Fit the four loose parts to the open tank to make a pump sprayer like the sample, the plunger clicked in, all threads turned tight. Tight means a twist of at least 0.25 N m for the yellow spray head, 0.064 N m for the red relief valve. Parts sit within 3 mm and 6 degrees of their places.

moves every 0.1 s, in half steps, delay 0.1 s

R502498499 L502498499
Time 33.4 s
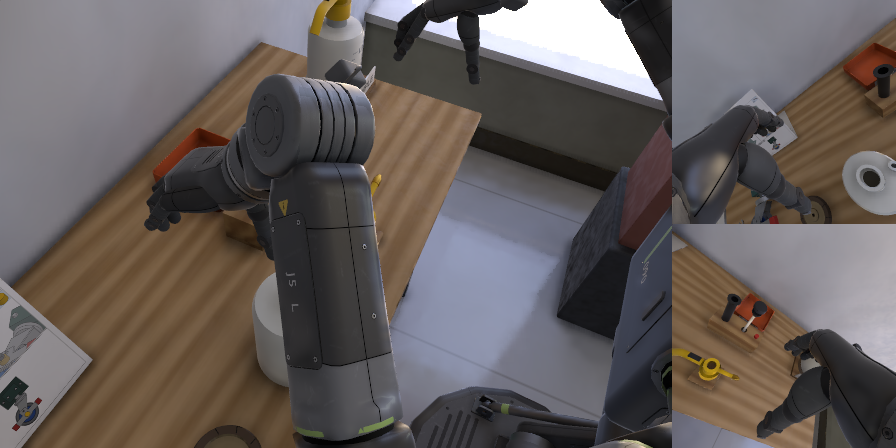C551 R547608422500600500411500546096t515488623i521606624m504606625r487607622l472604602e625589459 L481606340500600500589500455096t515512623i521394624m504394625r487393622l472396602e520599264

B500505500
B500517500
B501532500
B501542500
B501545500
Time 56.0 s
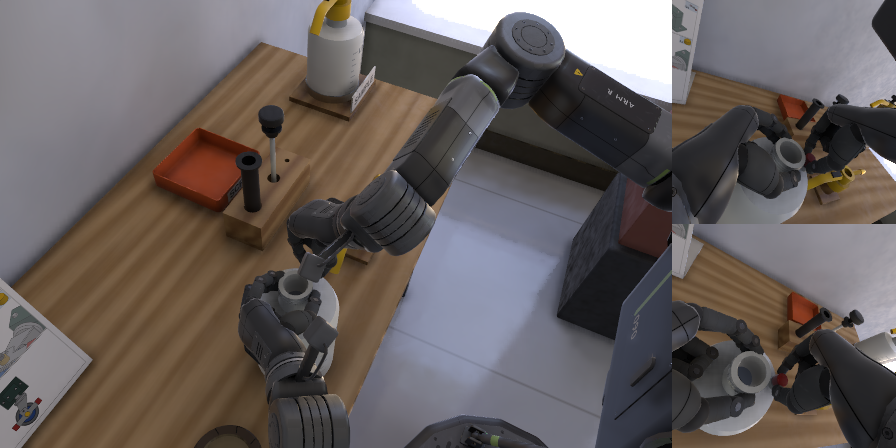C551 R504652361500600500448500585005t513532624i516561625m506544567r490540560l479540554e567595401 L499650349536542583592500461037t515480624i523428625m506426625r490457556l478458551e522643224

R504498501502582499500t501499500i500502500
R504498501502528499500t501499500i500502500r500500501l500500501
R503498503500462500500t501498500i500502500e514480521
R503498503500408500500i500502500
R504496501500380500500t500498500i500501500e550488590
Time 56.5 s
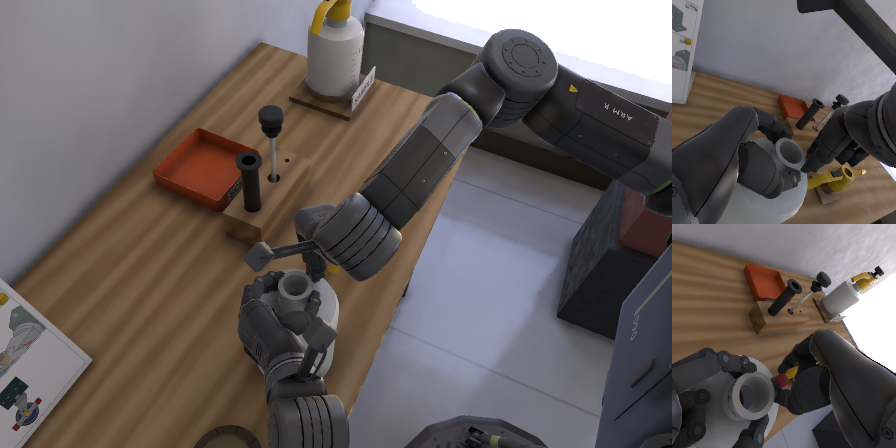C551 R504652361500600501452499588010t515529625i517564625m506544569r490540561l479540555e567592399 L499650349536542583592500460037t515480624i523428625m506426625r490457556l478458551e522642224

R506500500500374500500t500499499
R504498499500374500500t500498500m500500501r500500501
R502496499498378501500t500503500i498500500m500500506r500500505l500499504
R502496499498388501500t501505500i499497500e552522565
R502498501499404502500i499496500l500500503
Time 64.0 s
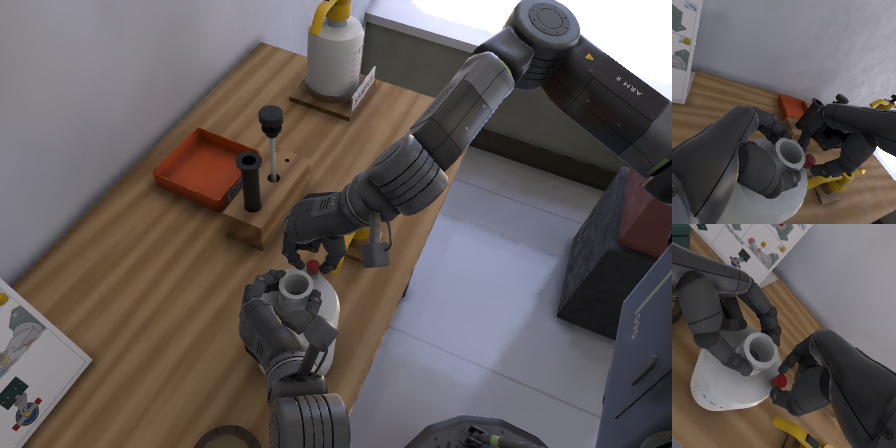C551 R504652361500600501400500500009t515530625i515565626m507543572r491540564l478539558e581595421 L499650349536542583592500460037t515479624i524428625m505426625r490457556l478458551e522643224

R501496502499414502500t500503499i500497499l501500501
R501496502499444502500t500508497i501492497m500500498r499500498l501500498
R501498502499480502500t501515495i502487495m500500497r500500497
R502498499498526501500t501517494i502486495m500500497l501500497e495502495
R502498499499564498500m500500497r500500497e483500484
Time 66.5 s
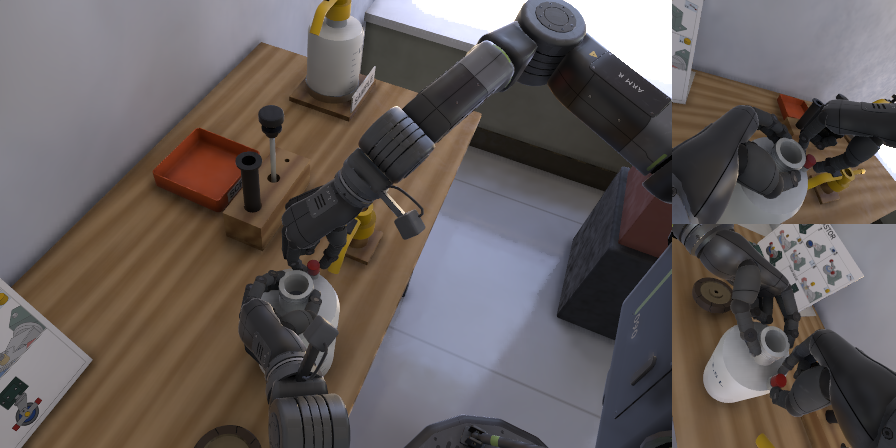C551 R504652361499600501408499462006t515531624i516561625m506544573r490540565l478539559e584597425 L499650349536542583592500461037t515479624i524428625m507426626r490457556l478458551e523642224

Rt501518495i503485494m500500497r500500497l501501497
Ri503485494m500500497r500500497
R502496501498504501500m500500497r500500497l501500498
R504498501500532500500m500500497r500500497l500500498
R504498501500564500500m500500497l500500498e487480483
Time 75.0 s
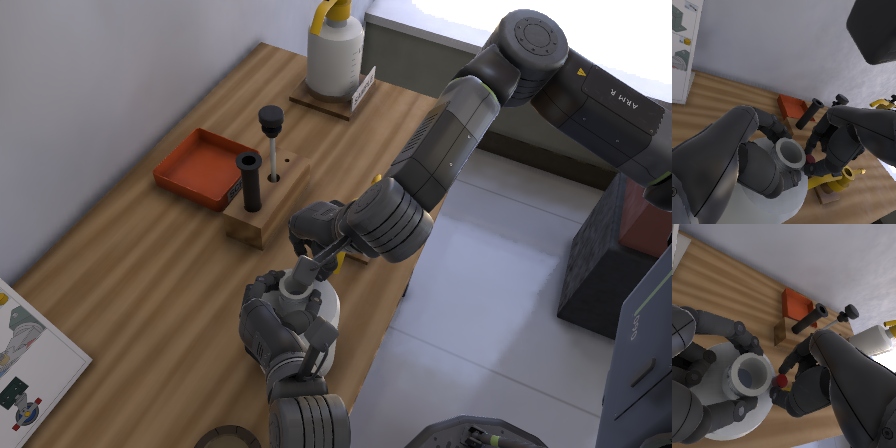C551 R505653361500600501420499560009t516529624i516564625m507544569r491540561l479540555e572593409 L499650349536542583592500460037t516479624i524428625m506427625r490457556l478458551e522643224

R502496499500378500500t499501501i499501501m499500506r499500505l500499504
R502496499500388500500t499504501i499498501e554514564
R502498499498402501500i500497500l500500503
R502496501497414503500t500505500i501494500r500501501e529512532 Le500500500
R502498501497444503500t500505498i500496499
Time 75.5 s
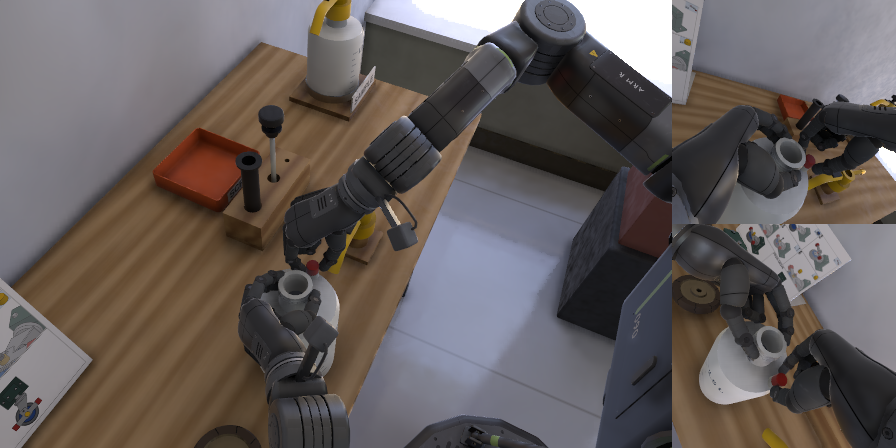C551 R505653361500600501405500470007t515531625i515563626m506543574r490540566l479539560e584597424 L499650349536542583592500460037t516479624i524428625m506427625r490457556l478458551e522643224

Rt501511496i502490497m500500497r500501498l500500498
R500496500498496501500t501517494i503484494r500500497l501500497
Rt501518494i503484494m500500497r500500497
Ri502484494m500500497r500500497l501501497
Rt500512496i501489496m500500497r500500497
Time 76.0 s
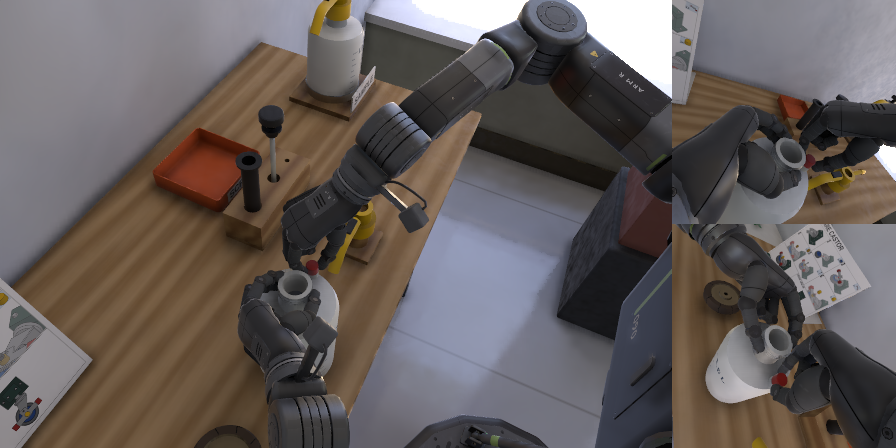C551 R504652361499600500408499461004t516533624i516561625m506544571r490540563l479539557e584598425 L499650349536542583592500461037t516479624i524428625m506426625r490457556l478458551e522643224

Rt500508498i501494498m500500497r500500497l500500498
Rm500500497r500500497l500500498
Ri501493498m500500497l500500498
R504496501m500500497r500501497l500501498
hold
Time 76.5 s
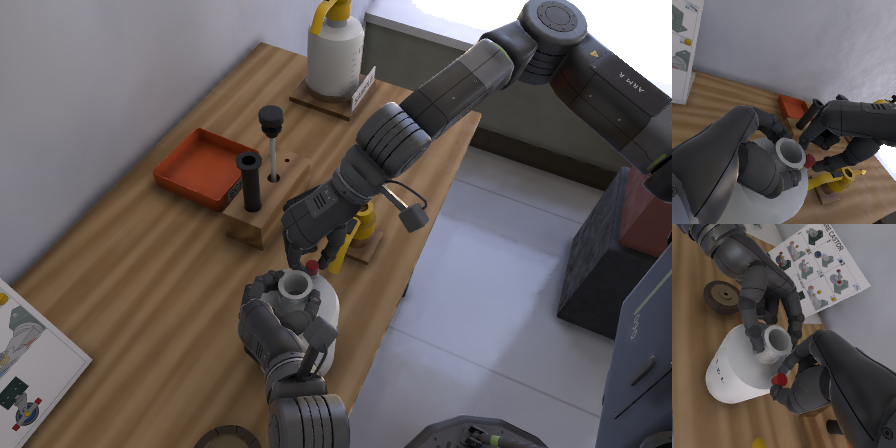C551 R505652361499600500408499461005t516532624i516561625m506544566r490541559l479540553e585598425 L499650349536542583592500461037t516479624i524428625m506427625r490457556l478458551e522643224

Rm500501498l500501499
R502498501
R502498501500512500500t500510497i501491497m500501498r500501499l500501499
R502498501500538500500 Lt502465488
R502496501500560500500
R502496499500570500500t501511497i501490497r499501499
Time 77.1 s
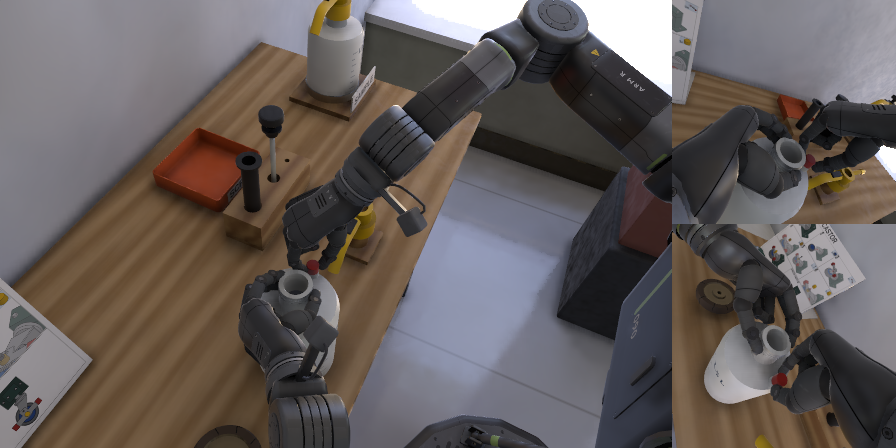C551 R505653361499600500403499478006t515533624i515561625m506545563r490542557l478542551e583594423 L499650349536542583592500461037t516479624i524428625m506427625r490457556l478458551e522643224

R502496499500572500500
R502496501500572500500i502490497
R502498501502572499500t502513496i502488496
R502498501502570499500
R502496501500572500500t502514496
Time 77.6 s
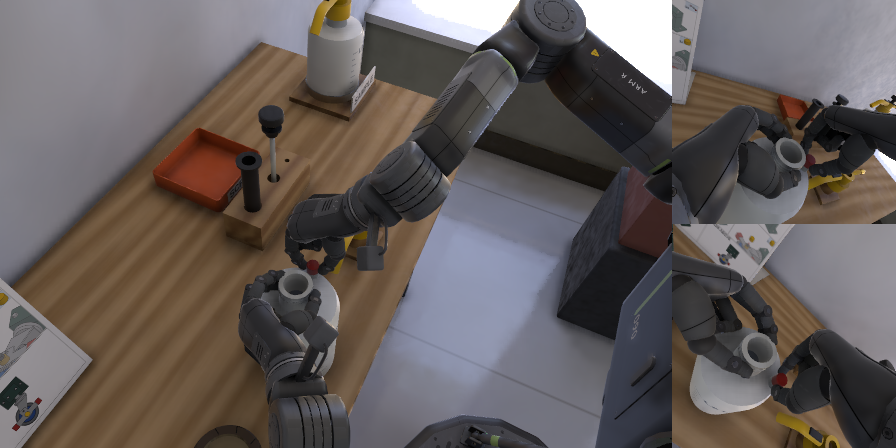C551 R505652361500600500408500540005t515533624i516561625m506545563r489543556l478542551e575590412 L499650349536542583592500461037t516479624i524428625m506427625r490457556l478458551e522643224

R502496501500572500500t502515495i502487495
R502498501502572499500t502516495
R502498501502570499500t503516495i502486496
R502496501500570500500t505517495
R502496501500570500500t507518494i502485495
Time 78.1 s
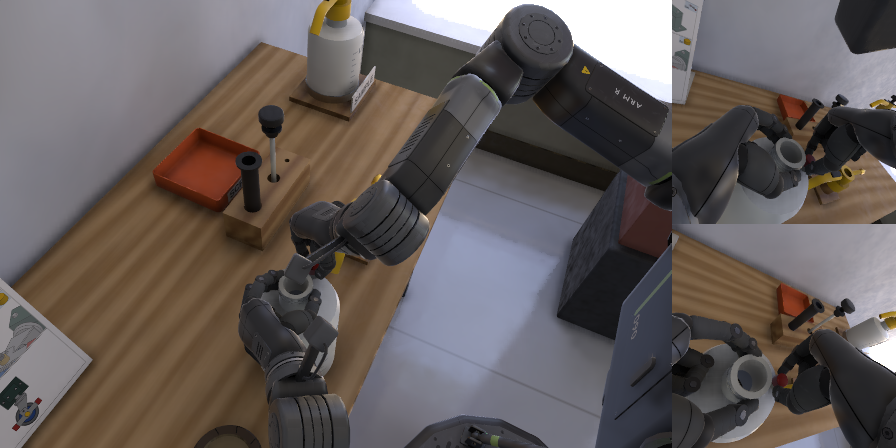C551 R505652361500600501450499587005t512532624i516560625m506545563r489543556l478542551e567590398 L499650349536542583592500460037t516479624i524428625m506427625r490457556l478458551e522643224

R502498501500482500500t508520493i502485494 L502498501
hold
Rt509520493
Rt506520493
hold
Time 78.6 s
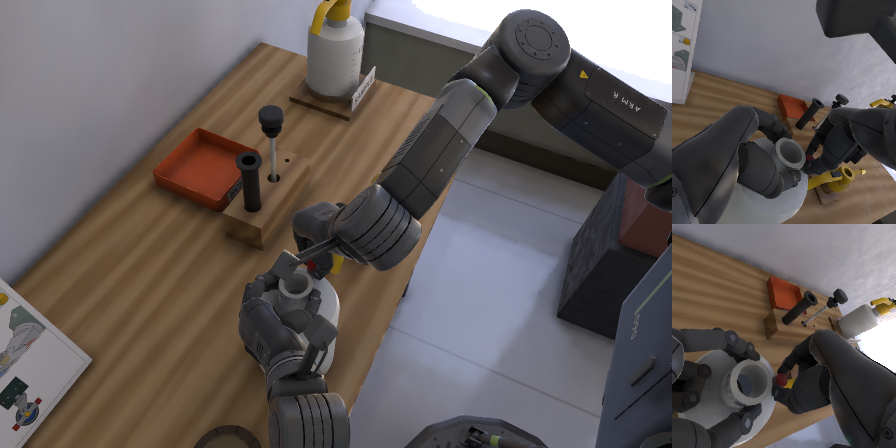C551 R505653362500600500449500586005t514533624i516560625m506545563r489543556l478542551e567590399 L499650349536542583592500460037t515479624i524428625m506426625r490457556l478458551e522643224

Rt504513496i501490496
Rt501503499i500497499
Rt500499500i500501500
Rt500499500i500501500
Rt501499500i500502500
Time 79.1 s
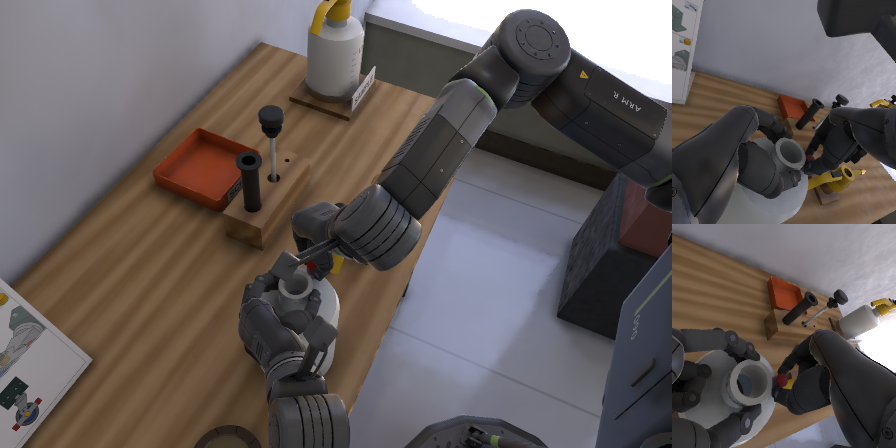C551 R505652361500600501449500586008t513530624i516562625m506545563r489543556l478542551e567589399 L499650349536542583592500460037t515479624i524428625m506426625r490457556l478458551e522643224

Rt501498500i500502500
Rt501497500i500503500
Ri500501500
R504498501500488500500i500501500m500499504r500498502l500499501
R502498499500454500500i499501500m500498507r500499504l501498505
R502498499500422500500t501500500m500498508l500499503
R502498501500406500500i499501500m500500504r500499506l501499505
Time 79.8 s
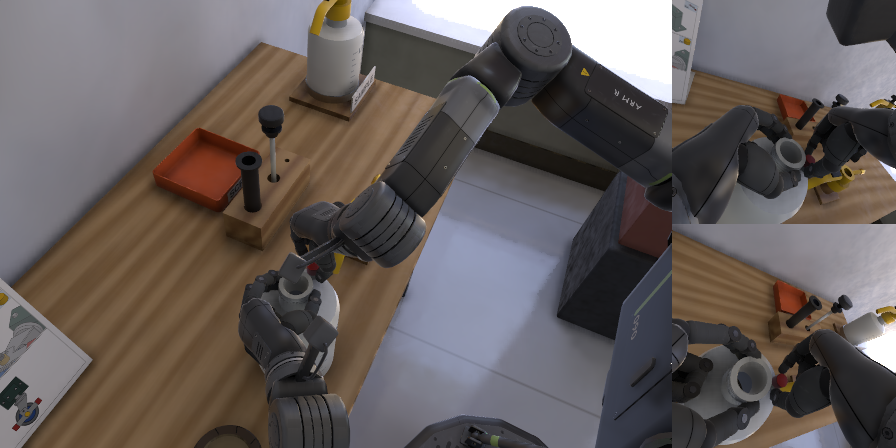C551 R504652361500600501432500574012t514527624i516565625m506543568r490541559l478540554e571589406 L499650349536542583592500460037t515479624i524428625m506426625r490457556l478458551e522643224

R502498501498402501500m500501504l501499504
R502498499498402501500m500500502r500499505
R501498498499412502500t500504500i500497500m500500503l500500502
R502498499499448502500t500505500i500496500l500500501
Rt500505500
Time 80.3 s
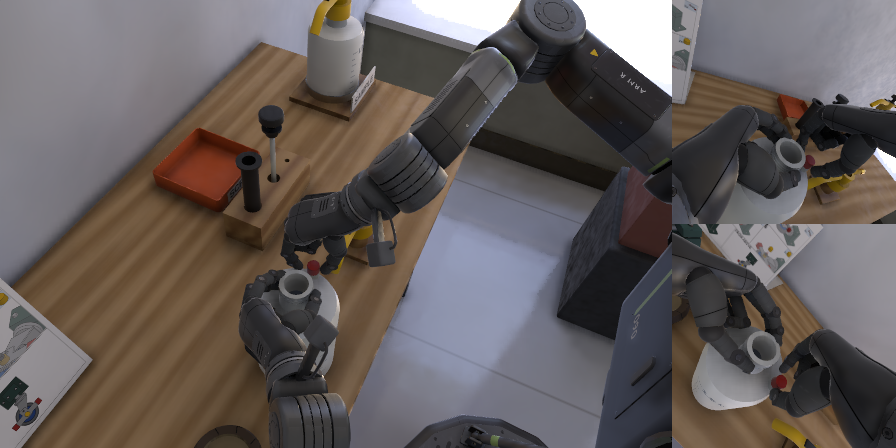C551 R504653361500600501400500502010t515529625i515565625m506543573r490540566l478539559e581594420 L499650349536542583592500460037t515479624i524428625m506426625r490457556l478458551e522643224

Rt500499500i500496500
Ri500496500
Rt500503499i500499500
Rt501511497i501495498m500500499r500500499
Rt501519495i502488495m500500497r500500497l501500497
Rt502524492i503482492
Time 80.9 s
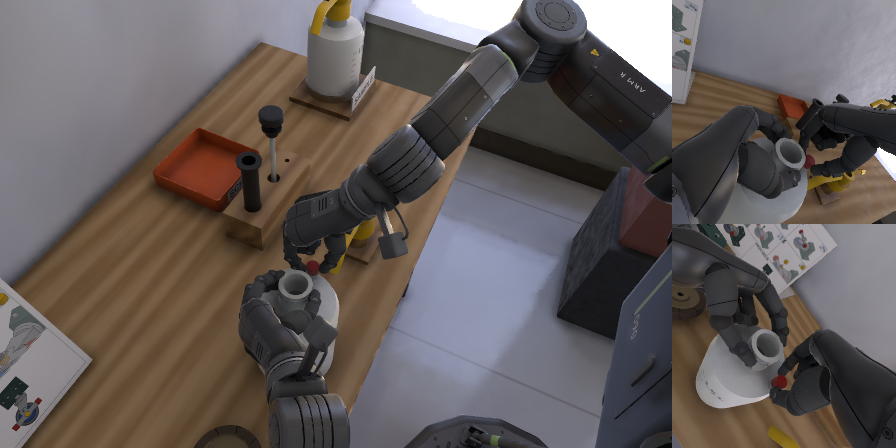C551 R504653361499600500400499499006t515531624i516560625m506543573r490540565l478539559e581594421 L499650349536542583592500461037t515479624i524428625m506426625r490457556l478458551e522643224

Rt502522492i503482493m500500497r500500497
Rm500500497r500500497l501501498
Rm500500497l501501498
Rm500500497r500500497l500500498
Rm500500497r500501497l500500498
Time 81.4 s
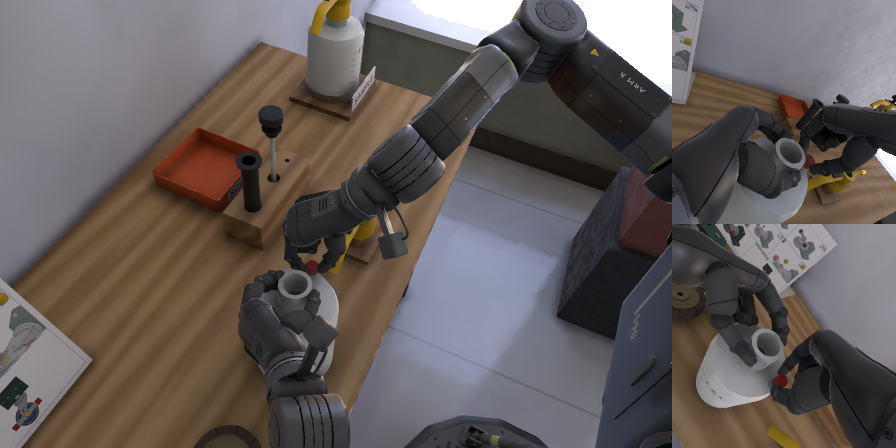C551 R504653361499600500400499499004t515532624i516560625m507544569r490540561l479540555e581594421 L499650349536542583592500461037t515479624i524428625m506426625r490457556l478458551e522643224

hold
R502498499500508500500m500500497r500501497l500501498
R502498499500536500500
R502498499500564500500
R502498499500576500500t503521493m500501498r500501499l500501499
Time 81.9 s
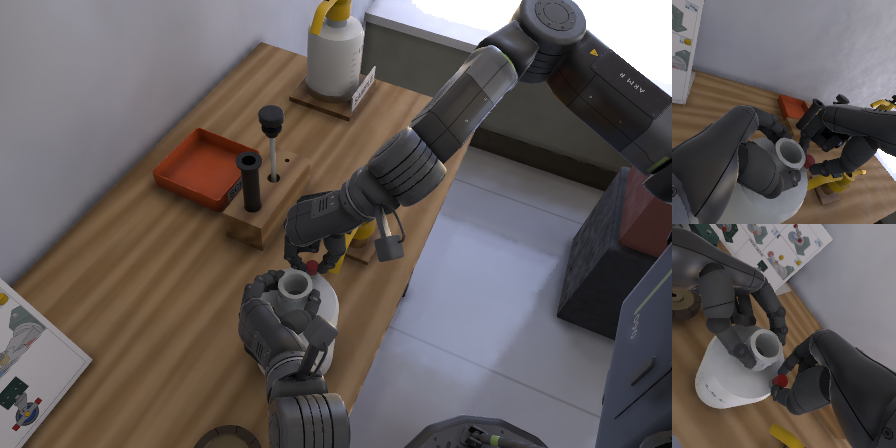C551 R504653361500600500401500515004t514532624i516559624m507544565r490541557l478541552e578592417 L499650349536542583592500461037t515479624i524428625m506426625r490457556l478458551e522643224

R502496501500572500500
R502498501500494500500t508521493r500502499l500501499
Rt511522493i503484494 L502498501
hold
hold
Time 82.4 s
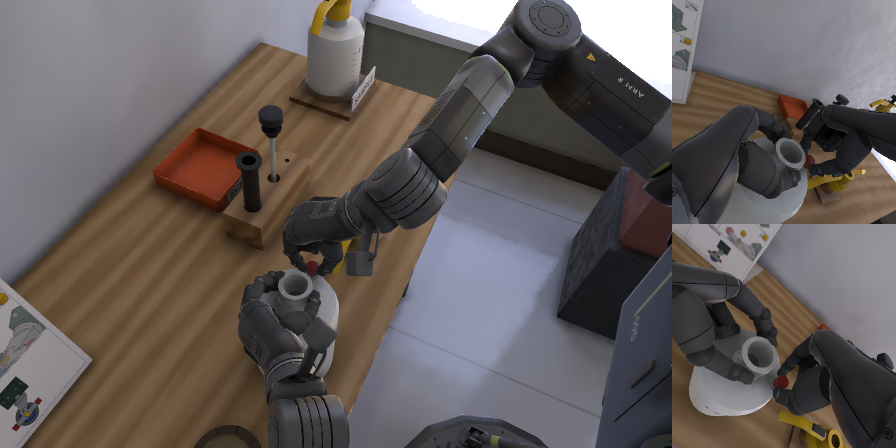C551 R504653361500600500406500533005t512532624i517559624m507545563r490543556l478542551e577592415 L499650349536542583592500460037t515479624i524428625m506426625r490457556l478458551e522643224

hold
R501498498500530500500 Lt504465488m499519493
R502498499500562500500
R502498499500576500500
R502498499500574500500t511522492
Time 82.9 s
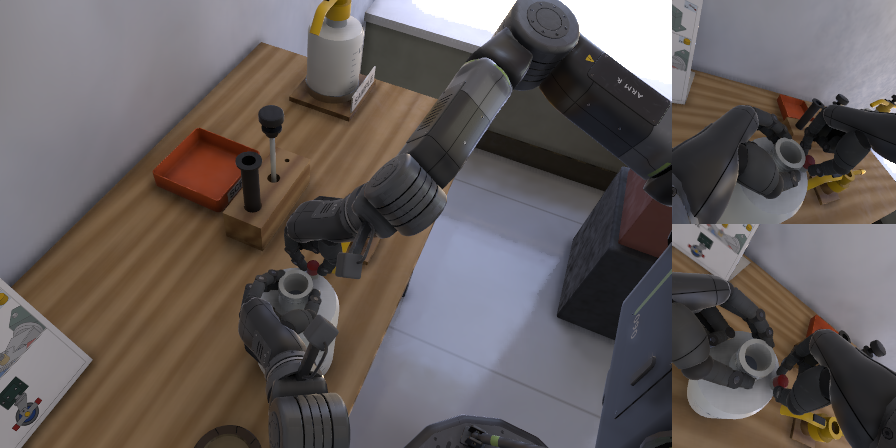C551 R504653361500600499418500557004t510532624i518559625m507545563r490543556l478542551e572591408 L499650349536542583592500460037t515479624i524428625m506426625r490457556l478458551e522643224

R504498501502548501500
R505498503502520499500t513521492
Rt504519493i501483493
Rt495510496
R506498500500500500500
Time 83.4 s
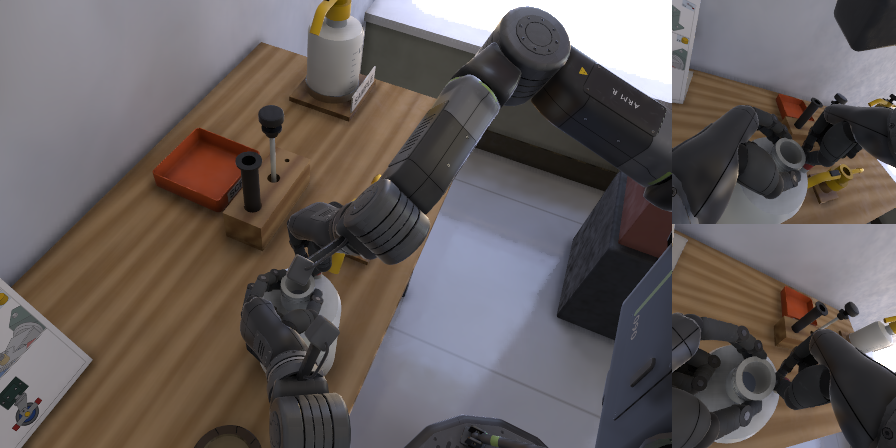C551 R504653361500600500437500578000t522546620i516554623m507545563r490543556l478542551e569590403 L500650350537542583591500460037t515480624i524428625m506427625r490457556l478458551e522643224

Rt496509497
hold
Rt494494503i500501501m499499511r500497510l501497508
R504498501t493491504i499505502l501497509
R500496500t494497501i500498499m500500508r500499507l501498506
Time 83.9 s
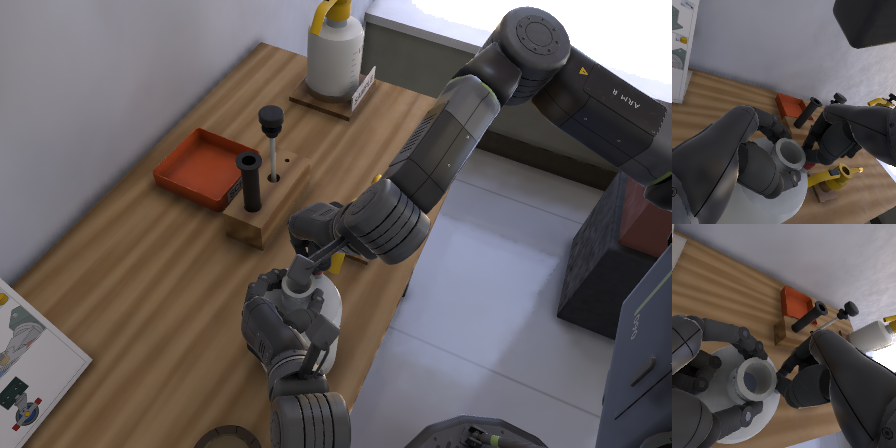C551 R504652361499600500438500578000t521545622i516556624m506543569r490541561l479540555e569590403 L500650350537542583591500459037t515480624i524428625m506427625r490457556l478458551e522643224

R496492501t496501499i501495498m500501500r500501500l500501500
R498484501t496497500i500498499m500500499l500500499
R502478501500494500500t496488502i499508501m500500501r500500501l500500501
R507480502500464500500t496483502i499513501
R509486504500432500500t497484502i499512502
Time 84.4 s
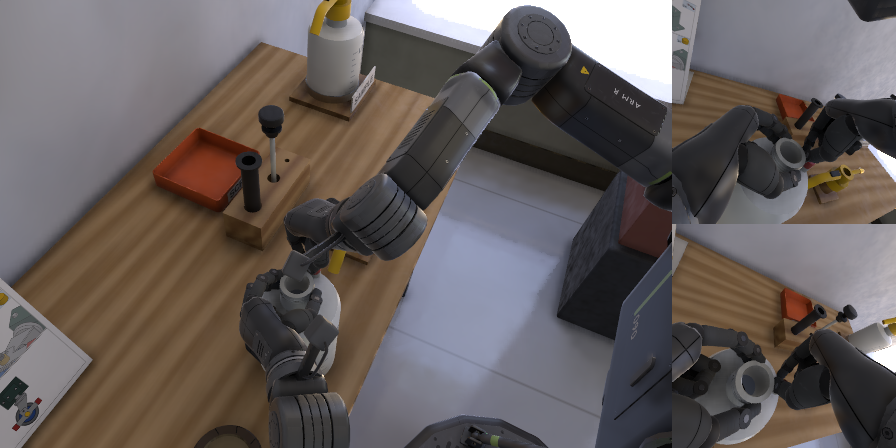C551 R503650360500600500435500576000t517537623i516559624m506544573r490541565l479539559e570589404 L499650349536542583592500460037t516479624i524428625m506427625r490457556l478458551e522643224

R511490503500416500500m500500501
R511492503498414501500t500497500
R511492501498412501500i500501500
R509490502499418502500
R506494500499448502500
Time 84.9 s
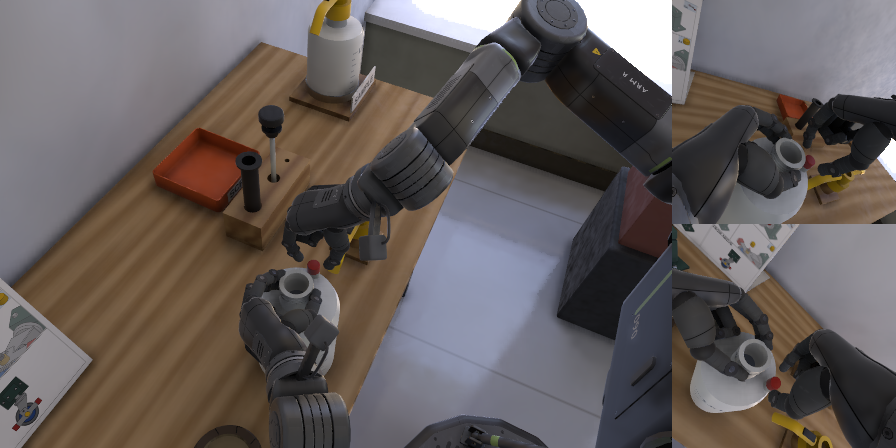C551 R505647361500600500401500511016t515525624i515569626m506544574r490541566l479539559e582593421 L499650349536542583592500460037t515479624i524428625m506427625r490457556l478458551e522643224

R502496501498478501500
R502498499500496500500
hold
hold
hold
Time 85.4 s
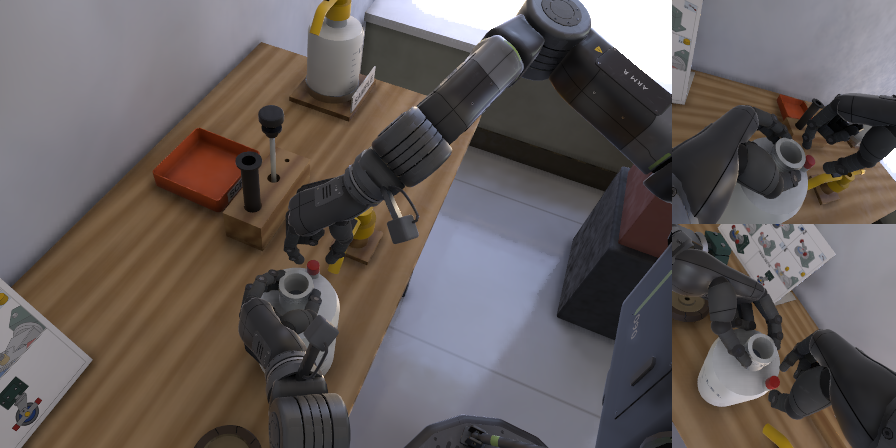C551 R505647361500600500400500495016t515525624i515569626m506544574r490541566l479539559e583594422 L499650349536542583592500460037t515479624i524428625m506427625r490457556l478458551e522643224

hold
hold
R502500501
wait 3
R502508499t500502500i500497499
R500518500t500507499i500492498m500499498r500500499l500500499
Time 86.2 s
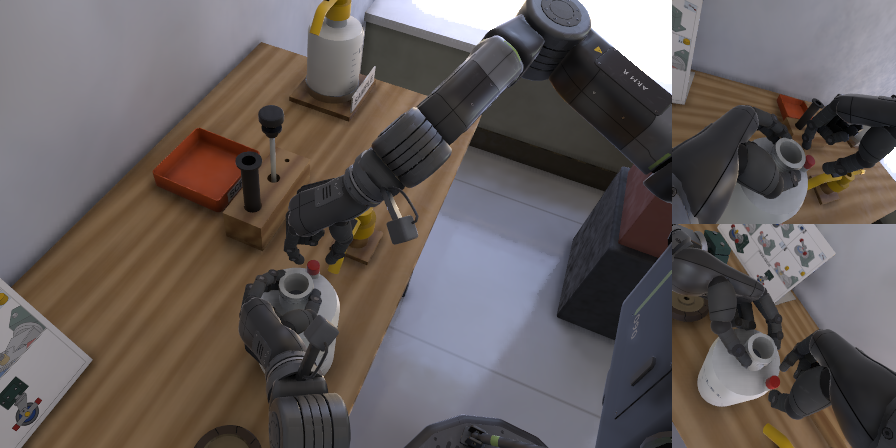C551 R505648361500600500400500495016t515525624i515568626m506544574r490541566l479539559e583594422 L499650349536542583592500460037t515479624i524428625m506427625r490457556l478458551e522643224

R500524500t500502500i500497500m500499500r500500501l501500500
R501520502t500507499i500494499m500500499r500500499l500500499
R502512501t500498501i500503501m500500501r500500501l500500501
R502504501
Rt500496501i500504501
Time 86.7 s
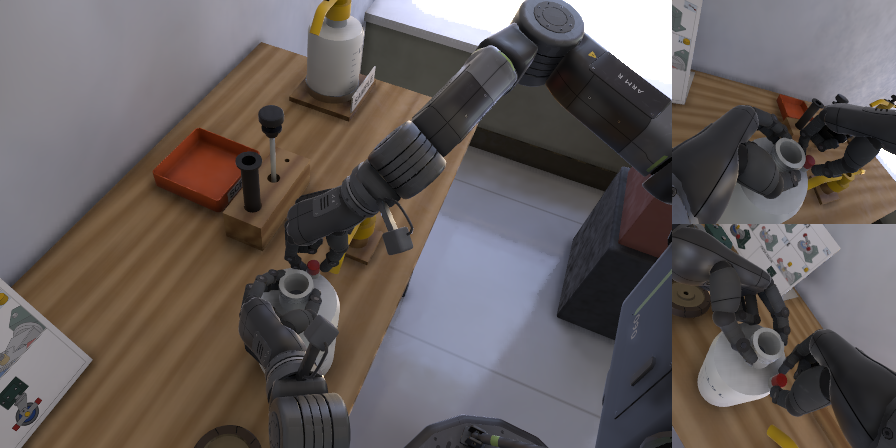C551 R505653361500600500400500495010t515529625i516565625m507543574r490541566l478539559e582597422 L499650349536542583592500460037t515479624i524428625m506427625r490457556l478458551e522643224

Rt500503500i500498500
Rt500507500i500495500
Ri500495500
Rt500501500i500495500
Rt501508498i501493498m500500499r500500499l501500499
Rt501516494i502485494m500500497r500500497l501500497
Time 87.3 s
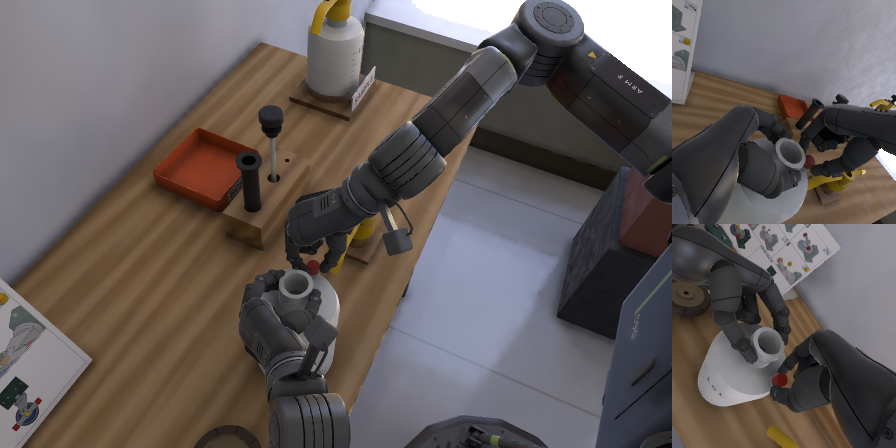C551 R505653361500600500400500495005t515532625i516561626m507543574r490541566l479539559e582597422 L499650349536542583592500460037t515479624i524428625m506427625r490457556l478458551e522643224

R502498501500504500500t502522492i503481492
R502498501500524500500m500500497r500500497l501500497
R502496501500544500500t502522492i504480492m500500497r500500497l500500497e480478472
R502496499500556500500m500500497
R502496499500558500500m500500497r500500497l500500498
R502496501500558500500t505520493i501482493m500500497r500500497l500501498
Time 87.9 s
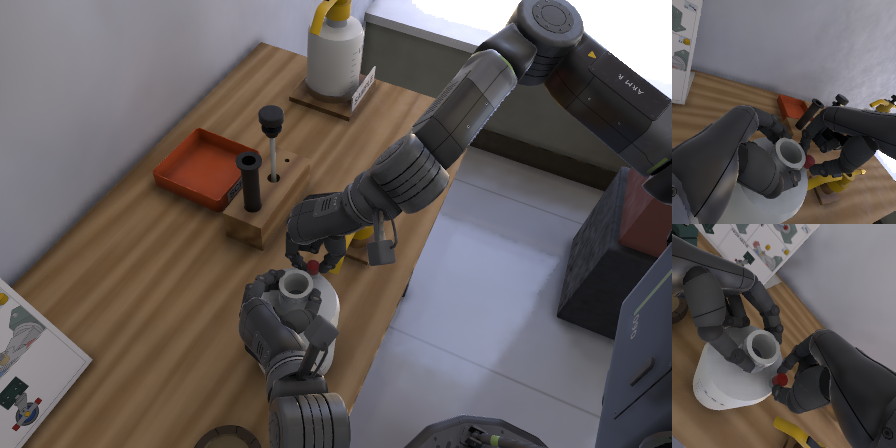C551 R505653361500600499404500526003t512533624i518560625m507544569r490540561l479539555e577593416 L499650349536542583592500461037t515479624i524428625m506427625r490457556l478458551e522643224

R502496501500554500500t506513496i499489496m500500497l500501498
R503496503502536499500t509511497i499491497m500500497r500501497l500501498
Rt511514496i500489497m500500497
Rt511517495i501487496m500501498l500501499
Rt510519494i502485495m500501498r499501499l500501499
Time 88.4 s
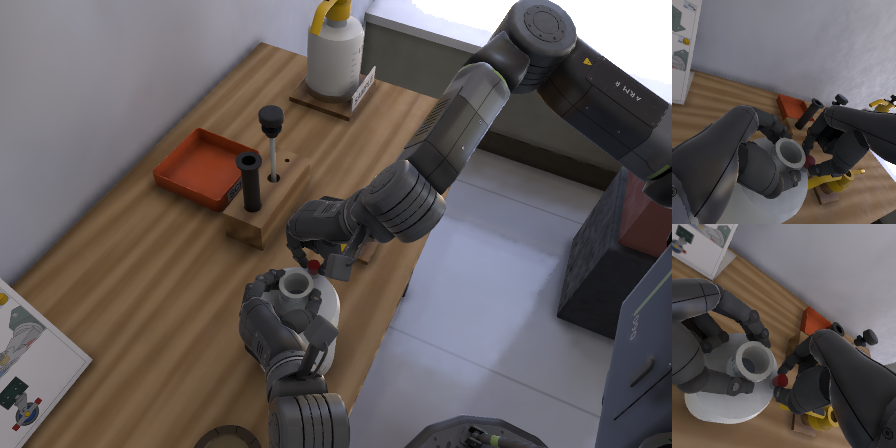C551 R505652361500600500416500555004t512532624i516560625m507544564r491541557l479541552e574591411 L499650349536542583592500460037t515479624i524428625m506427625r490457556l478458551e522643224

Rt510522493i503484494m500501499l500501499
Rt510524492i503482493r499501499
Rr500501499
hold
Rt507517494i501486495
Rt503506499i501495499
Rt500499500i500501500
Ri500501500
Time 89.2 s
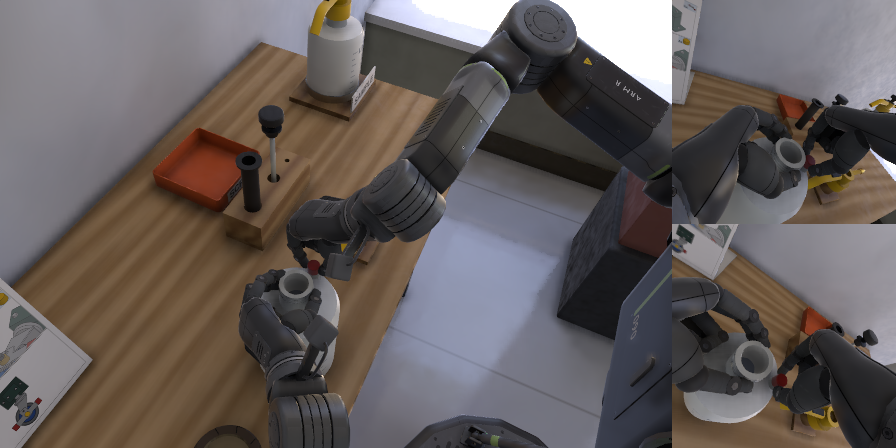C551 R505652361500600500416500554007t511531625i517561626m507545563r490543556l478542551e574591411 L499650349536542583592500460037t515479624i524428625m506427625r490457556l478458551e522643224

Rt501499500i500502500
Rt501498500i500502500
Rt501494500i500506500m500500502r500499502l500499501
Rt502494500i499506500m500499506r500499504
Rt502497500i499503500m500498507l500499504
Rm500499507r500499506l501499503
R504496501t501501500m499500505l501499506 Lt502473492i499514496m500514495
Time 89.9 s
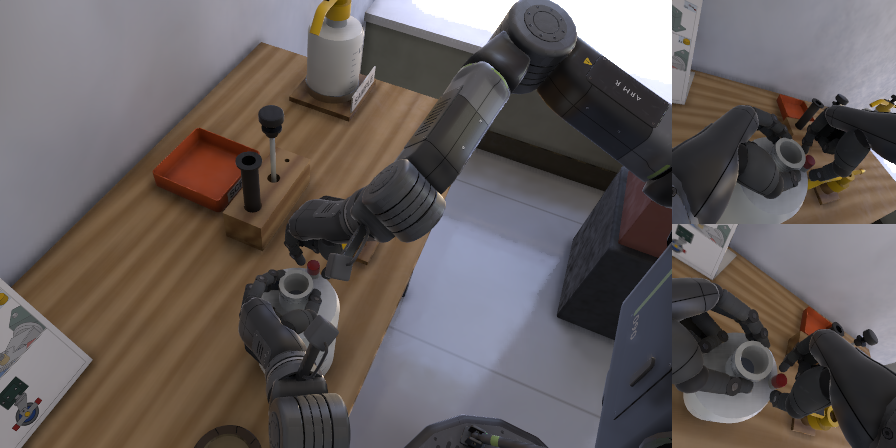C551 R505652361500600500416500554015t514525625i516568626m507543569r490541559l478540553e574591411 L499650349536542583592500460037t515479624i524428625m506427625r490457556l478458551e522643224

R505480505r500500504 L502498499t500491499i500505499m500505499
R503458512m500500502r500500502l500499504 L501496498t500501500i500499500m500499500
R493442529501496502500m500500502r500500502l500500502 Lt500501500i499499500
R479438547500490500500 Lt500501500i499498500m500498500
R461454564498484501500 L502496499t500501500i500498500m500498500
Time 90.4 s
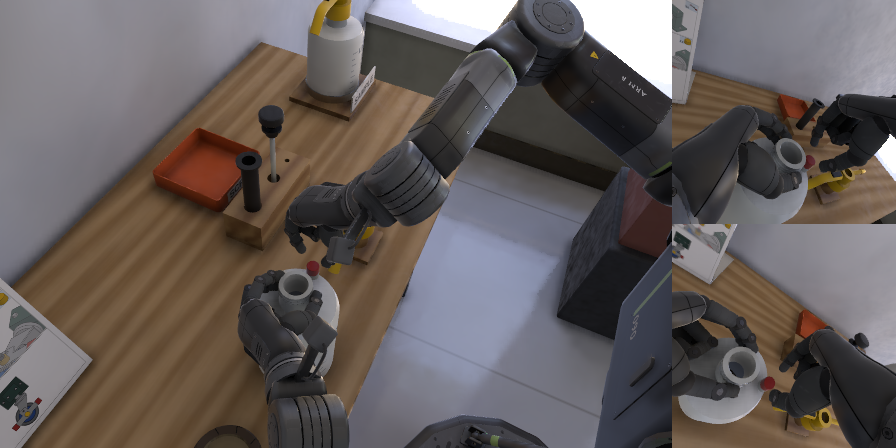C551 R504644365500600500415500553014t514526625i516568626m506543574r490541565l478539559e577588413 L499650349536542583592500460042t515482624i524426625m506425625r490457556l478458551e522643224

R443472577498480501500 L501494496t500505500i500494500m500494500r500501501l500501501
R437484583500478500500 L494488483t500510500i500490500m500490500r500501502
R437484583501476502500 L488482468t500510500i500490500m500490500r500502506l500501504
R438484580501476502500 L480478447504500499500t500506500m500495500r500501504
R438484580501478502500 L477478434507500496500r500501506l501501506
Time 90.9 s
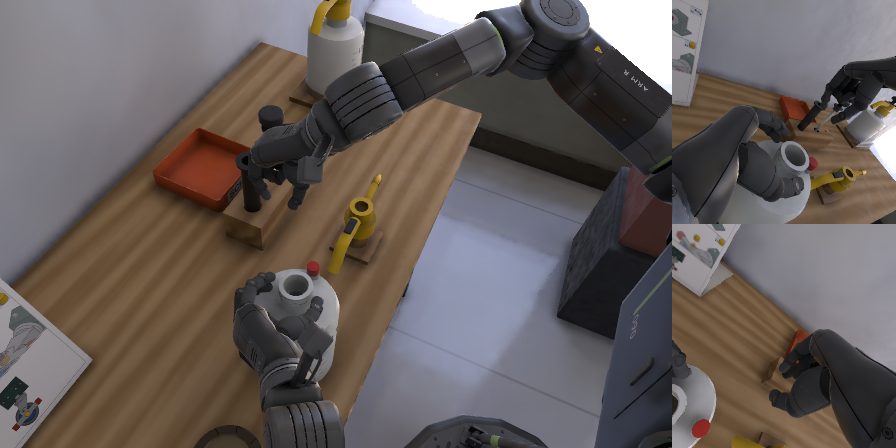C551 R488638385500600499407501536014t514526625i516568626m506543574r490541565l478539559e579592418 L496648344536542583592500460062t515492625i524415625m506414626r490459560l478460553e524638218

R443488575501480502500 L475492434515500494500r500501505
R448490569501480502500 L478510446522502490500l501501504e536504464
R461500572501482502500 L480526454526502489500r500500502e540542477
R480514575499488502500 L482532461528500489500r500500501
R502526570501494502500 L489542472530500488500
